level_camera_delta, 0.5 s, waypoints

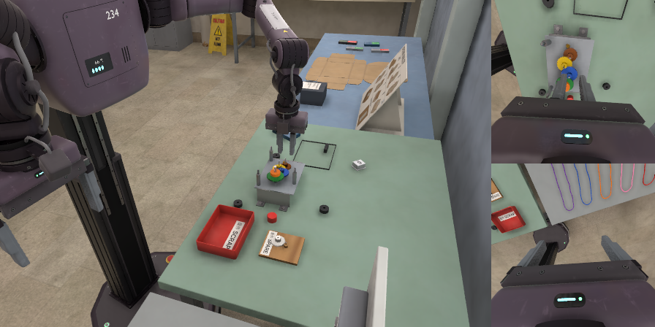R -281 351 358, 0 100 0, -53 0 -85, 110. L 93 572 877, 1 100 0, 94 -1 -34, 24. Base. Camera 711, -3 58 82, 100 5 0

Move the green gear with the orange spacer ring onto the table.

R500500500500500500500 L465505459500500500500 B500500500
